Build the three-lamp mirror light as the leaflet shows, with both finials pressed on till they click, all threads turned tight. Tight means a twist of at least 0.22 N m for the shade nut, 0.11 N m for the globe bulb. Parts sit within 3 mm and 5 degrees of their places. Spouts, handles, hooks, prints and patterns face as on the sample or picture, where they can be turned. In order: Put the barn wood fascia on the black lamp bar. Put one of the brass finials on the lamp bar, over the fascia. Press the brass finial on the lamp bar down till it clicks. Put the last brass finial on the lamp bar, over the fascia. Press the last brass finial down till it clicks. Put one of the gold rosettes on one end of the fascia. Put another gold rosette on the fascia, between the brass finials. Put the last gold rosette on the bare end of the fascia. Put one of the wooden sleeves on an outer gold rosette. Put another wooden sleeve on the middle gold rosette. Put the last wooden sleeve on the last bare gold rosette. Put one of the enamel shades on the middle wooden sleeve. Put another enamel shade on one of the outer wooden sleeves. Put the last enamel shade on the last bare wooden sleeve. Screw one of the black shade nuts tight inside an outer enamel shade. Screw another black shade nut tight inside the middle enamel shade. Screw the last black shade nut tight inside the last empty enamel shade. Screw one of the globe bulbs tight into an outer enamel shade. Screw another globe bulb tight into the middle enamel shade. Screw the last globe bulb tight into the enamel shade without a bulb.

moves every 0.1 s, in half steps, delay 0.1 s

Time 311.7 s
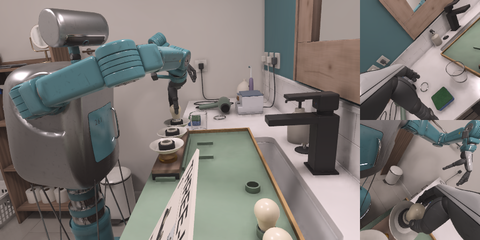C516 R491554475500600499496501600037t515520624i524572625m506572625e464503387 L500536544500600500401500513096t515512623i521394624m504394625e437515603

R500498500503580501500e452386525
R498498501501574502500
R500498500501572502500
R500500500501574502500e460428565
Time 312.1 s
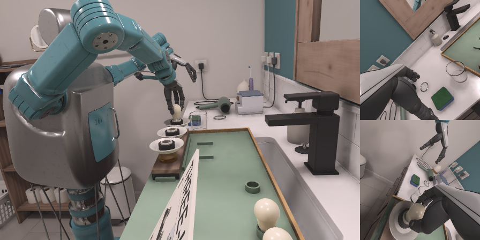C516 R491554475500600500553500585037t514520624i524572625m506572625e454480391 L500536544500600500401500513096t515512623i521394624m504394625e437515603

R498500501500576500500e488472545
R500500500500580500500t503516497e513506529
R500500500501588502500e524518539
R499498503500598500500
